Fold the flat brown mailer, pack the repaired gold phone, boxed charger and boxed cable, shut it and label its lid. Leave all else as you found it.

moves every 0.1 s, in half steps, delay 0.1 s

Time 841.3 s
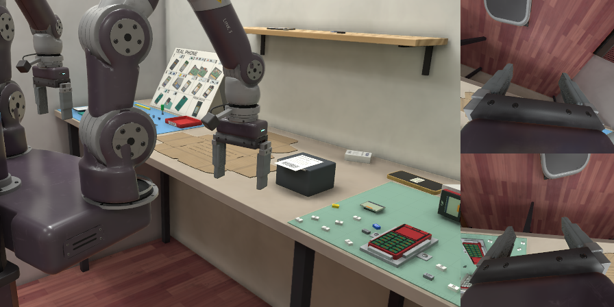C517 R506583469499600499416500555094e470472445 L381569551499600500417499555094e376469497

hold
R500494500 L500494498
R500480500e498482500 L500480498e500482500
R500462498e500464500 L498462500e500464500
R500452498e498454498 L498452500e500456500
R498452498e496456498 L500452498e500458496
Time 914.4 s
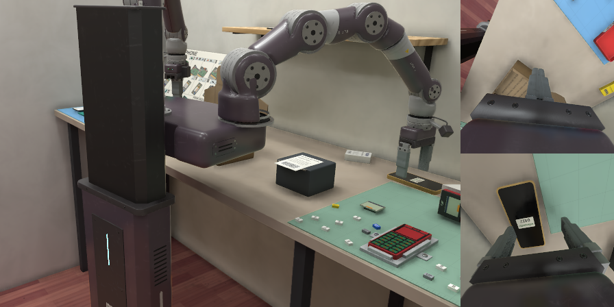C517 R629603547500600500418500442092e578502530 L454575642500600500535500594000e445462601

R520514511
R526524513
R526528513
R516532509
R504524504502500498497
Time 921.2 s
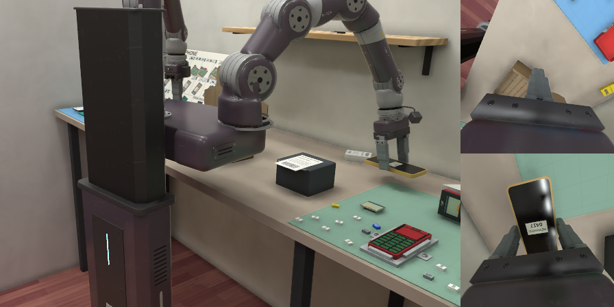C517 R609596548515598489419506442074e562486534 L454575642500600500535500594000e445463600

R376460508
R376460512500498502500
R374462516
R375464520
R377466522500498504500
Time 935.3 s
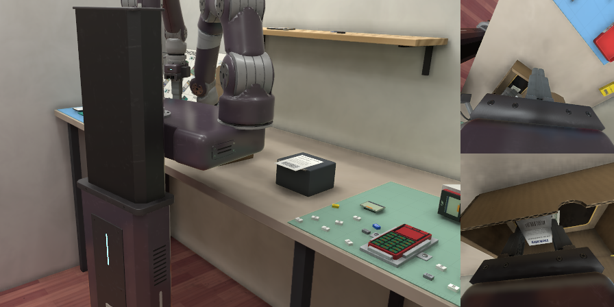C517 R496607604527594521437500578052e492494557 L453575643500600500535500594000e445463599

hold
hold
hold
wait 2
R500494498
R500478498
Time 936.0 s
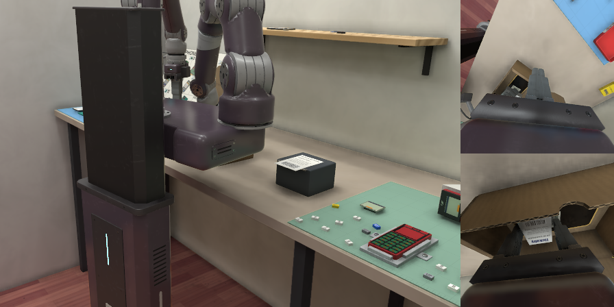C517 R496606604527594521437500578063e492494557 L453575643500600500535500594000e445463599

R500458496
R500440498
R500426498
R500426498
R506434494498498500500
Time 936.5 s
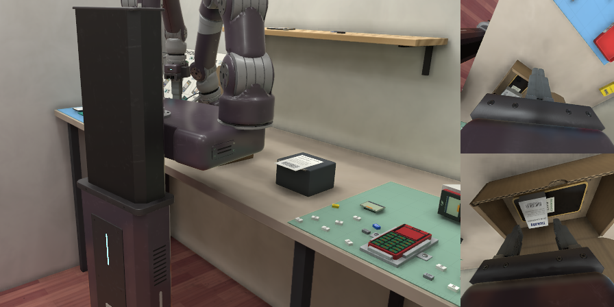C517 R496590604527594522437500578063e494483550 L453575643500600500535500594000e445463600

R537456481496494502500
R571480464494490504500
R588490449492486504500
R594490437492484504500
R592488429492484504500
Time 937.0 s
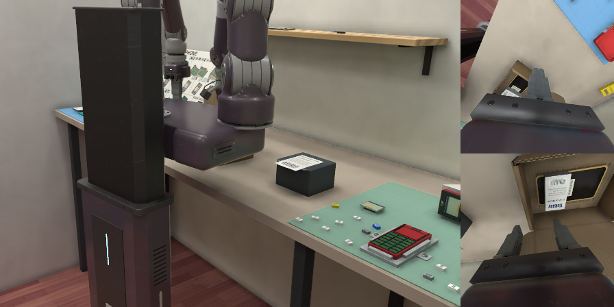C517 R514584594520596519429501570063e506473542 L453575643500600500535500594000e445463600

R587488421490484504500
R583488415490484504500
R579488411490484504500
R577490407490484502500
R575490403490484502500
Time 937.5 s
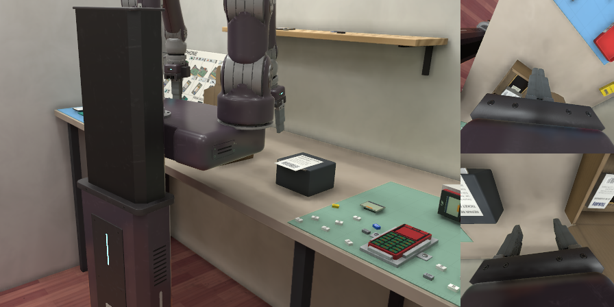C517 R535581571512598515418502558063e518464531 L453575643500600500535500594000e445463600

R573488399490484502500
R573488399490484504500
R573488399488484504500
R572488397488484502500
R570490397488484502500
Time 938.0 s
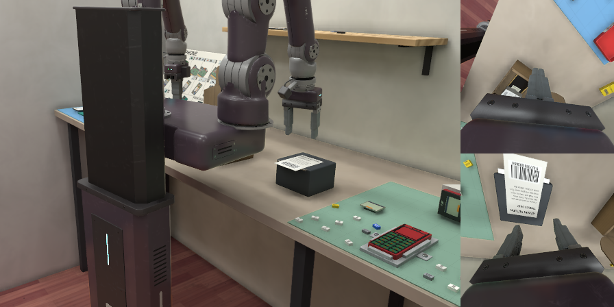C517 R554578545505600508410501544063e527459520 L454575642500600500535500594000e445463600

R573490401488484504500
R573490407488484504500
R567492418488486502500
R550494440492490500500
R531494463494492500500
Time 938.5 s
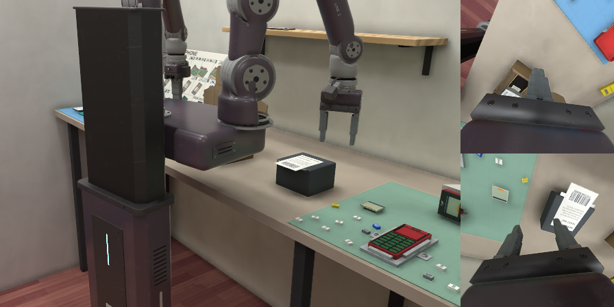C517 R571576523500600502405499532063e535460512 L454575642500600500535500594000e445463600

R513496482
hold
R500500498
hold
hold
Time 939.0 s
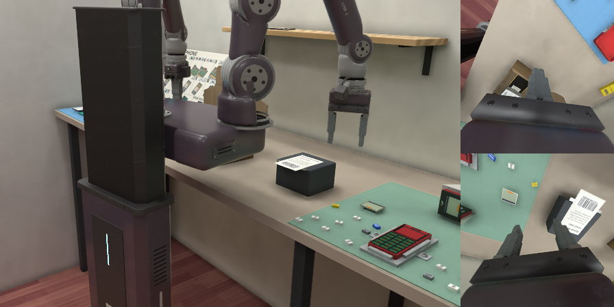C517 R573575521500600500405500530063e536460512 L454575642500600500535500594000e445463600

hold
B500502499
B501510497
B502520495
B503530492
B504540489
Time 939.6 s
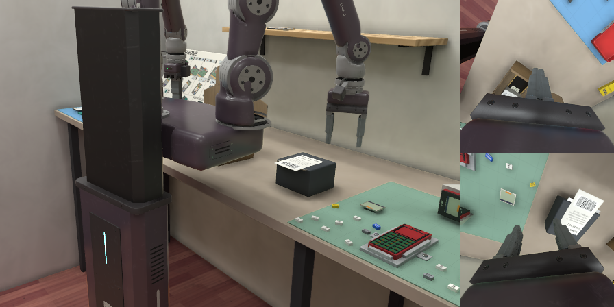C517 R569576524500600501405500531063e530460517 L451575646500600501536500593000e441463606

B505549486
B505555484
B506560483
B507564482
B507566481
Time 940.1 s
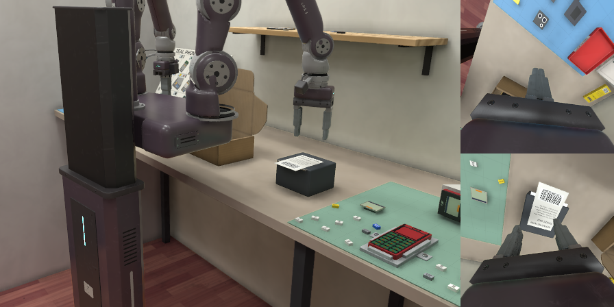C517 R549575539500600500407500536063e509460535 L438575668500600500541500591000e425463630

B507566481
B507565481
B507562482
B506557484
B505551486
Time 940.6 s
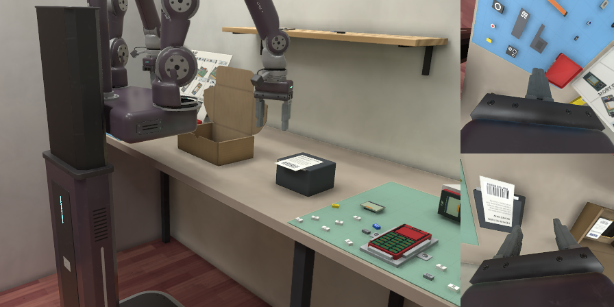C517 R525575560500600500410500543063e486460558 L424575697500600500548500588000e409463658

B504544487
R502500494 B503535490
B502525493
B502515496
hold
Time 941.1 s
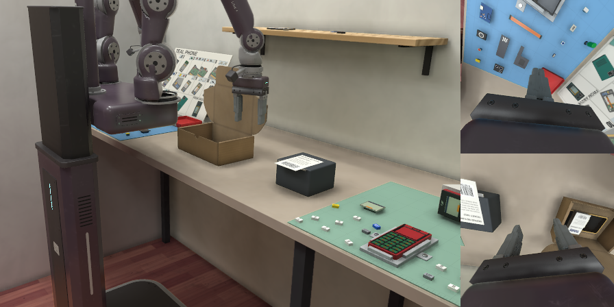C517 R513575572500600500411500546063e476460570 L417576713501600500551500586000e402463672

hold
hold
hold
hold
hold
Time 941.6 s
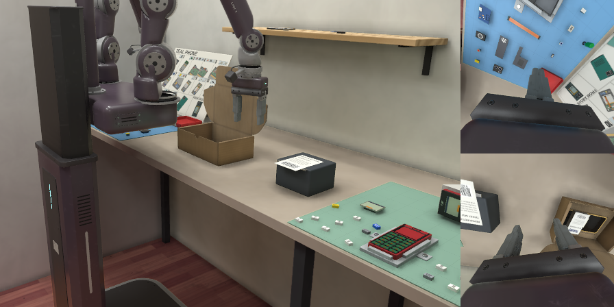C517 R513575572500600500411500546063e475460570 L418575713500600500551500586000e402463672

hold
hold
L512504498500488500540
L524510499500474500540
L544518500498456498540
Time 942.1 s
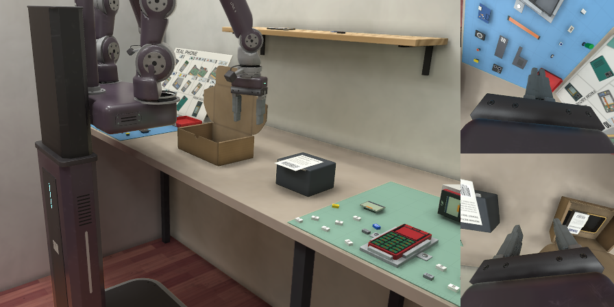C517 R513575572500600500411500546063e475460570 L419576713500600500546500589033e403464673

L560526500498440498534
L568530496498430498500
L570528492498426498500
L568526490498426498500
L566526488500428498500
